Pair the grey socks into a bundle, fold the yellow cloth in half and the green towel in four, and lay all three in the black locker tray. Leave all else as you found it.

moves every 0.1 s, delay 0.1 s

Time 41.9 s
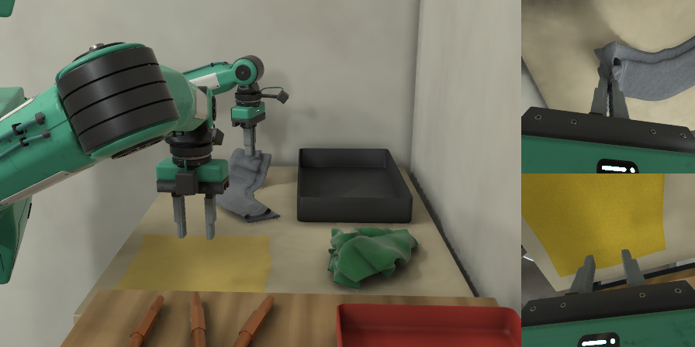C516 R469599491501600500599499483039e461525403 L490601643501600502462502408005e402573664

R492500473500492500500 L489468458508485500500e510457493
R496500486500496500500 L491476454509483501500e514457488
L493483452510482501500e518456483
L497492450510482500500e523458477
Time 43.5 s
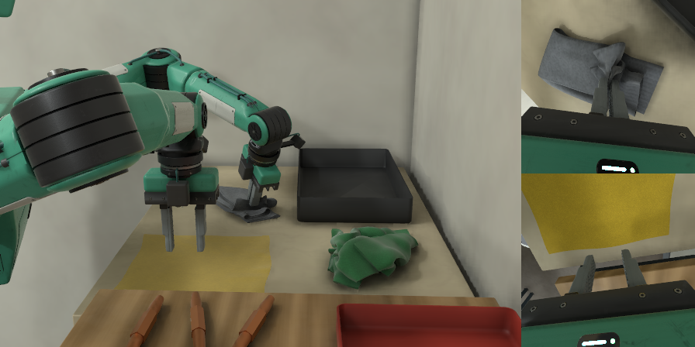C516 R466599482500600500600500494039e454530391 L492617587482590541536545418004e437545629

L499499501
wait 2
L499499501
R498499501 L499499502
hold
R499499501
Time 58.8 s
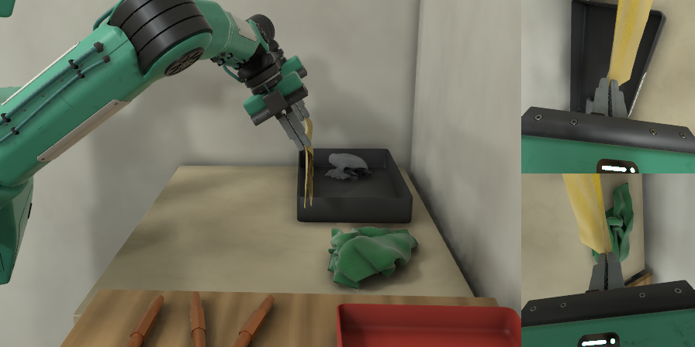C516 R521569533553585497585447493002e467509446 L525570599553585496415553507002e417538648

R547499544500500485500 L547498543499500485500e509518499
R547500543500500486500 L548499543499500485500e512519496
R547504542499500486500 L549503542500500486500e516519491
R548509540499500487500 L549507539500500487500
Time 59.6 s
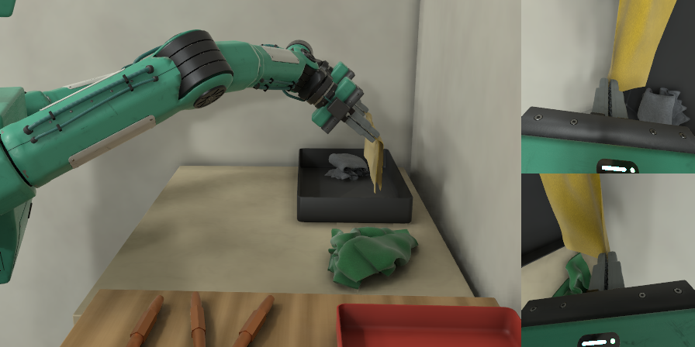C516 R561575567576565494565424493002e471530491 L566576633576565494436576507002e431554639

R511510505 L510509504
hold
L499499498
hold
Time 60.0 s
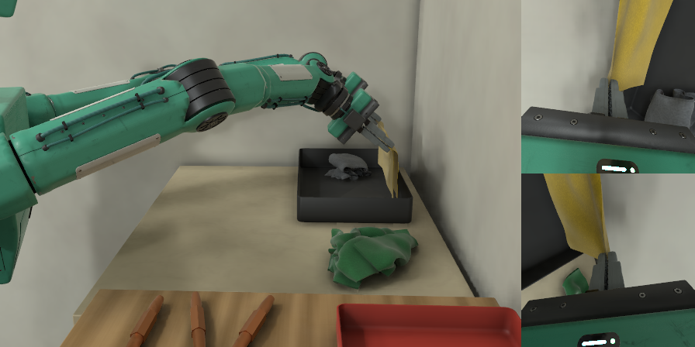C516 R568580571576564495564424494002e471539498 L572581637576564494436577506002e437557632

hold
hold
hold
R498499497 L498498498
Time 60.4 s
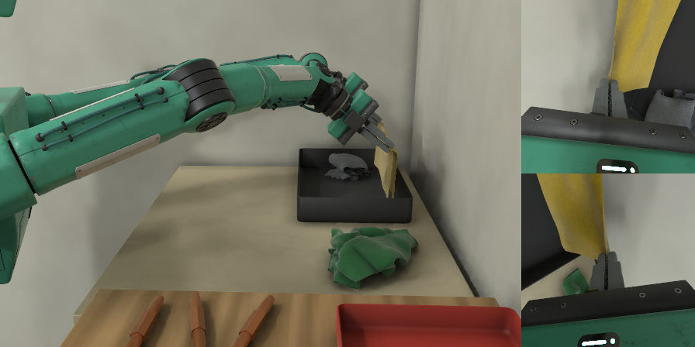C516 R568581571577564495564423494002e471539498 L573581637577564494436577506002e438557632

R498499496 L497497497
hold
hold
hold
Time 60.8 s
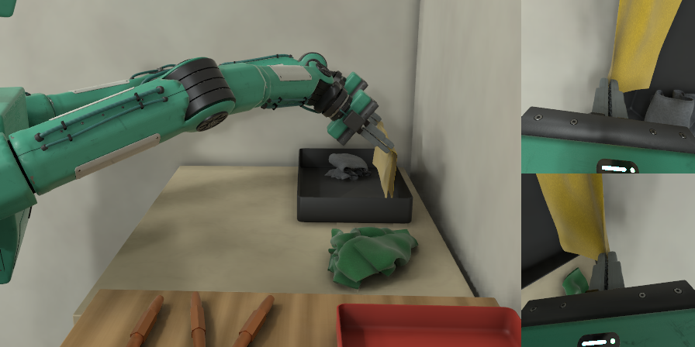C516 R567581570577564495564423494002e471538497 L572581636577564495436577507002e437557632

hold
R498501498 L498500498
R496508498 L496507498
R494517498 L493517499
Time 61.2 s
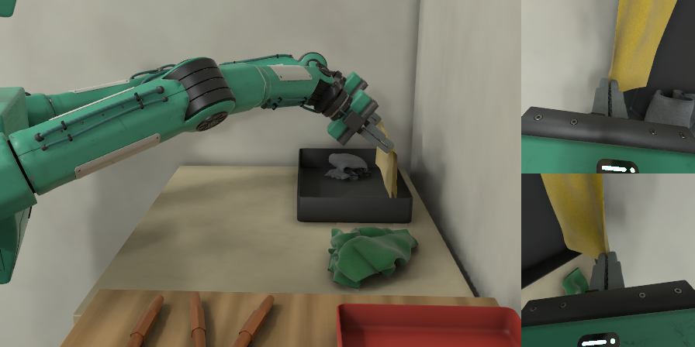C516 R567581571577564495564423494002e471538497 L572581636577564494436577507002e437557632

R488526498 L488527500e489512515
R482532499500500501500 L482531500500500501500
R475532500500500504500 L475530500500500504500
R471530500501500509500 L472529501501500508500
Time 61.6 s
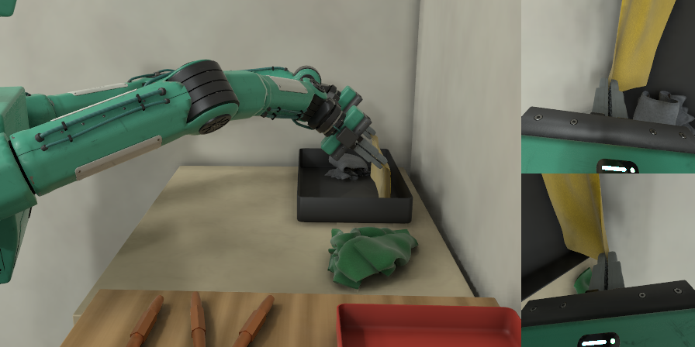C516 R563591570576564495564423494002e472539495 L568591636576564495436576506002e432561639

R470528500501500512500 L470528501501500512500
R470528499501500514500 L470528501501500514500
R469528500501500515500 L470527501501500515500e495500504
R469527500501501515500e503511500 L469527501501500515500
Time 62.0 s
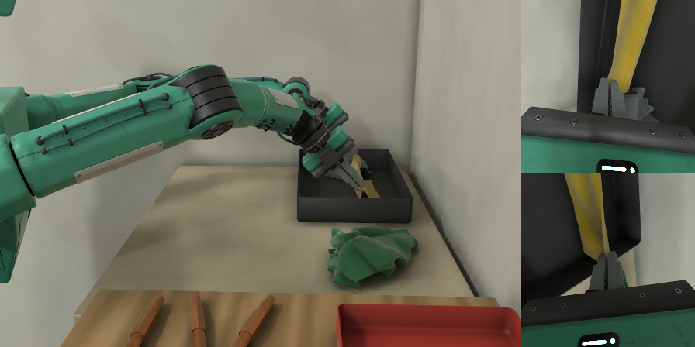C516 R551604571566575496575434493002e474541492 L556604637566575495425566507002e426563646

R468527500501501514500 L468525501501500515500
R469523501501500514500 L468524502501500514500
R473519500501500512500 L473518501501500512500
R481512500500500508500 L480511501501500509500
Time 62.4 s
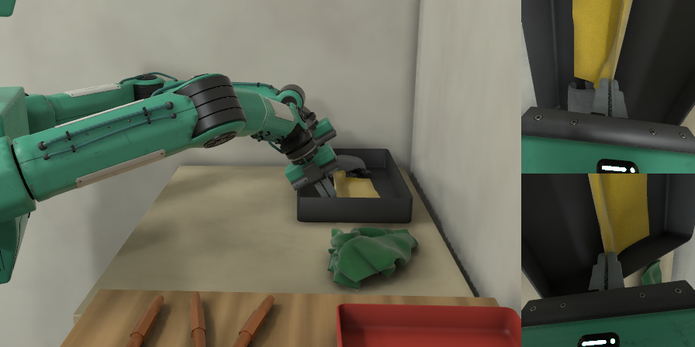C516 R538615572549587497587451492002e476544491 L543615638549587496414550508002e423563649

R489505499500500504500 L489505500
hold
hold
L499498499
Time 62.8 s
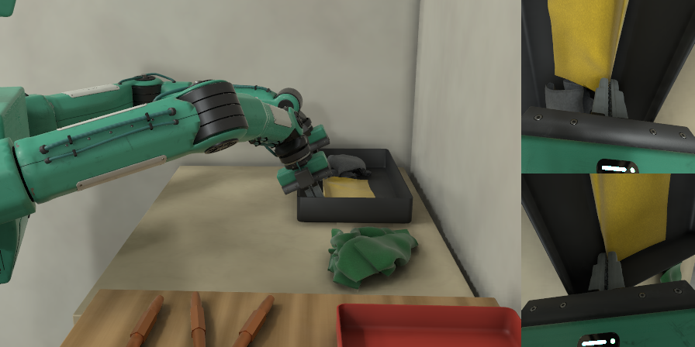C516 R533619573542591497590458492002e476546490 L538619638543590497410543508002e422563650

R499499498500500500509 L499498499500500500509
R497498499 L496497500
R494496499500500500520 L494496499500500500511
R493495499 L493494499
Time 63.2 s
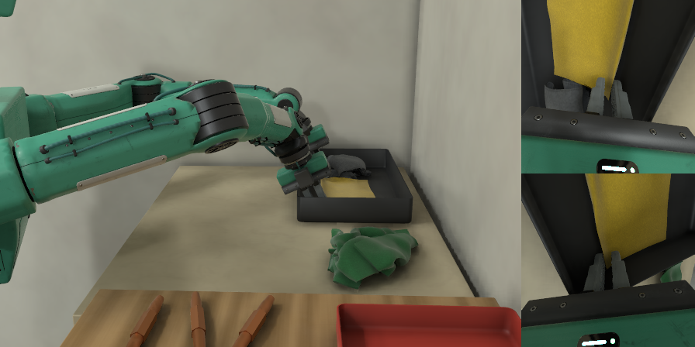C516 R533618573542591497590458492020e477546490 L538619639542591497410542508021e421563650

R492494499 L493492499
R491480499500500503500 L491479500501500503500
R488463500500500505500 L487463499501500505500
R483453500501500507500 L482453499500500507500e498476498
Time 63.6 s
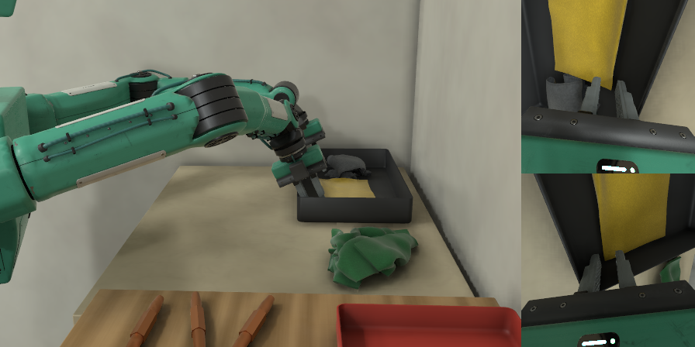C516 R529613573540592497591460492022e476543489 L535613639540592498409540508022e419562652

R477454500501500507500 L477454500500500507500
R472459500500500507500 L472458501501500507500
R468465501500500507500 L468464501501500507500
R470473501500500506500 L470473501500500506500
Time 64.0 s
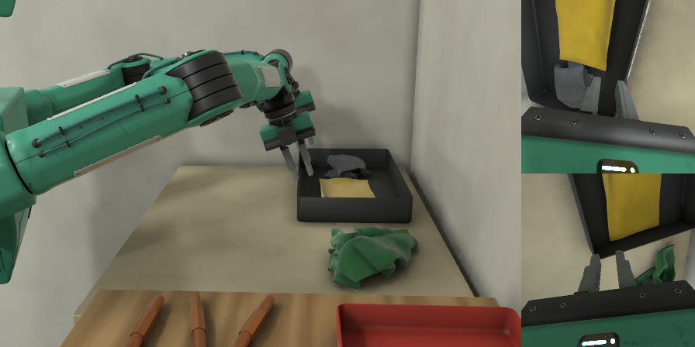C516 R520595573531595498595469492022e474534487 L525595639531595498405531509022e416552653

R477481500500501504500 L477482500500500505500
R488492499 L487491499
R496497499500500501500
hold
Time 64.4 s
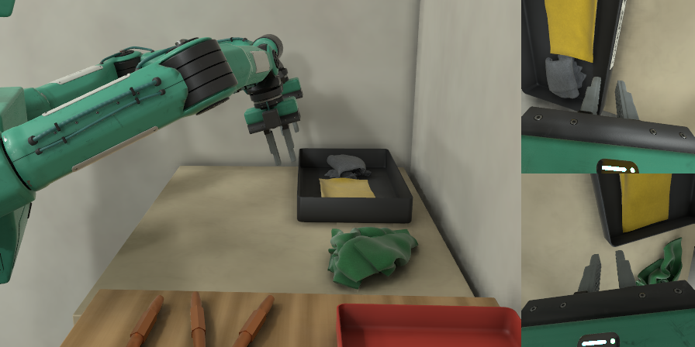C516 R512588574526596498596474491022e473530486 L517588640526596499404526509022e411548656

hold
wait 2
B501502496
B505506484
B512513467
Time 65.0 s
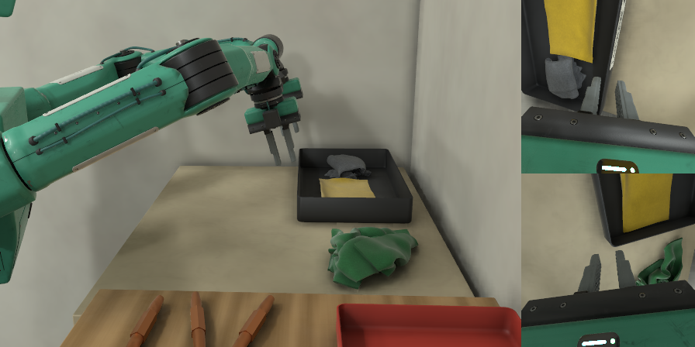C516 R512588574526597498596474491022e473530485 L517588640526597498404526509022e412548656

L501500499 B518519451
B521523440
B523525436
B522524439
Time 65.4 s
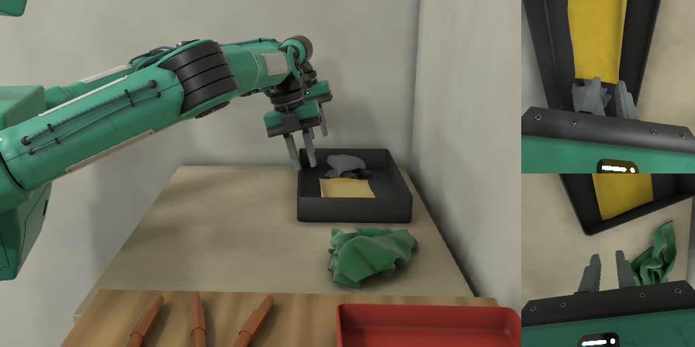C516 R524589561525597495594474479022e473530479 L538589626525597495406526521022e435548656

B518520448
B513514462
B506507480
hold
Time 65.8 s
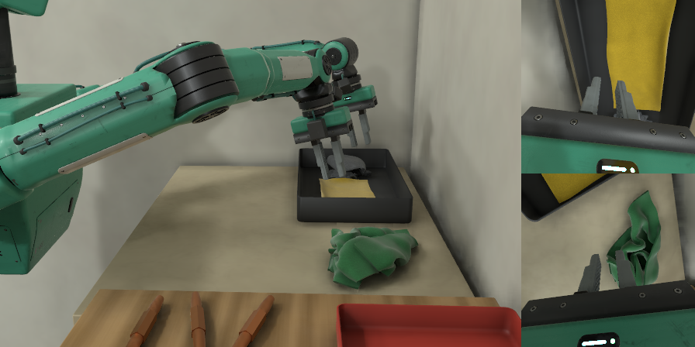C516 R535589545524597491590474465022e473530471 L559589607524597491410526535022e461548652

hold
hold
hold
hold
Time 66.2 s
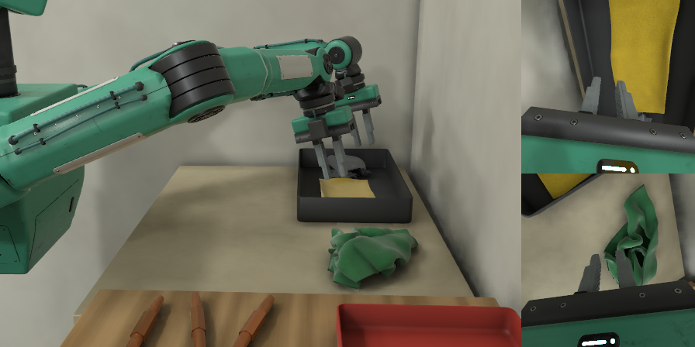C516 R535588544524597491590474464022e472530470 L559588605525597491410526536022e463548651

hold
hold
R497499491500499499497 L501499486500498501500
R495501481500498499495 L504501472499495503504
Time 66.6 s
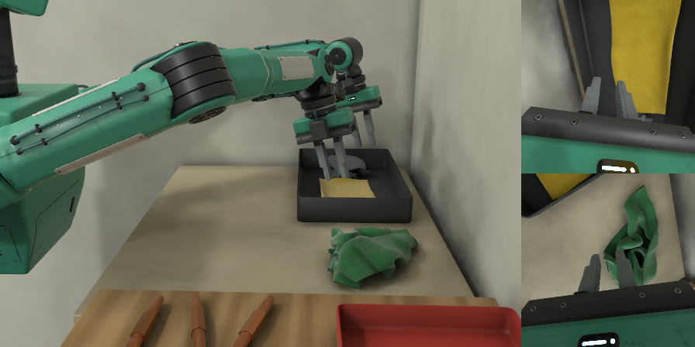C516 R536588544524597491590474464022e473530470 L559588605524597491410526536022e463548651

R493501470500496499500 L507503455499493505500
R491501464500495499497 L508503446499492506506e527497457
R490501462499495498500 L509503442499491506500e527496451
R490501462499496498497 L509502443499490506503e526498447
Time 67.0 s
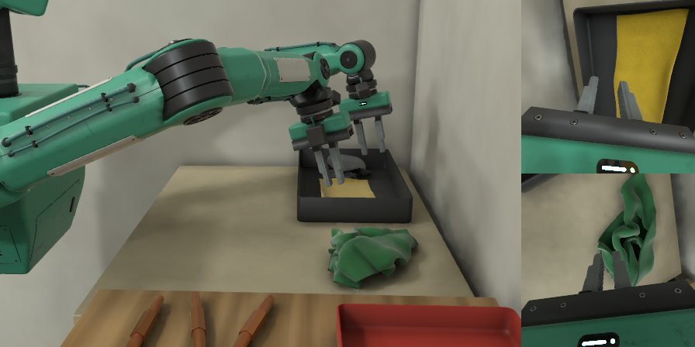C516 R533589533526596492591472469014e472528458 L562590589519598491406520527029e471548639

R490502463499496498500 L509504443499490506500e524501443
R491503462500495499500 L509505442499490506503
R491505462500495499500 L509509443499491506500
R491508463499495498496 L509516445499491506503
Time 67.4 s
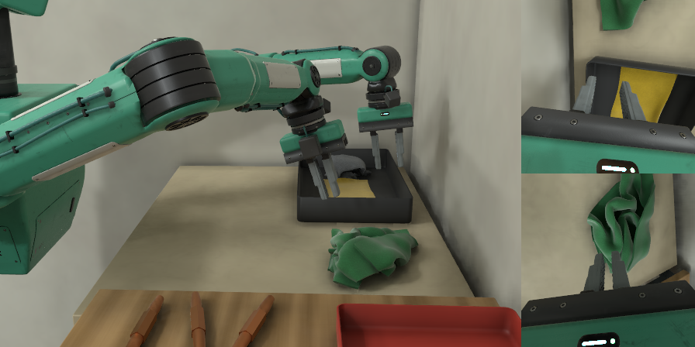C516 R529590518530595493592469475011e468527441 L566592566511599492402512513035e480547617

R492515467499495498500 L507529455499491506500
R493519473499496499500 L505538466499491505500
R495520483499497499500 L502537482499492504500
R497517493500497499500e501508494 L500529493499495503500
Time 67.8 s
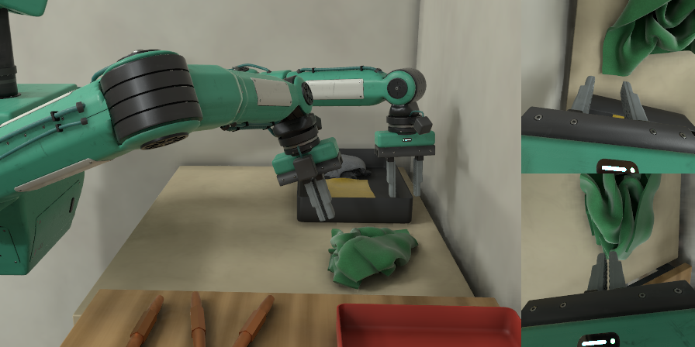C516 R526596504533594494593467482004e464529427 L570603546503600492400503500038e485554594

R498509499 L499515501499497501500
hold
hold
hold
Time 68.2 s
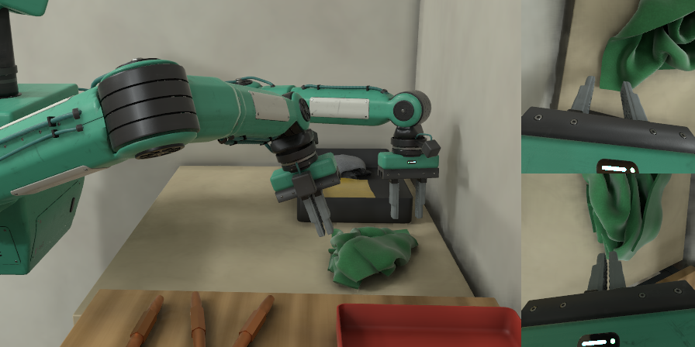C516 R526601502534594495593466484004e464531425 L570611544500600491400500494038e486559591

hold
hold
R499499501 L499499501
R500499502
L498500501
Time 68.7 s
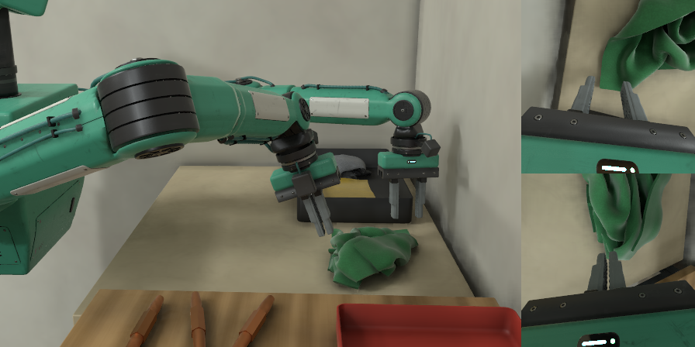C516 R526601502534594495593466484004e464531425 L571611544501600491400500495038e486559591

hold
L498499501
hold
R500502500
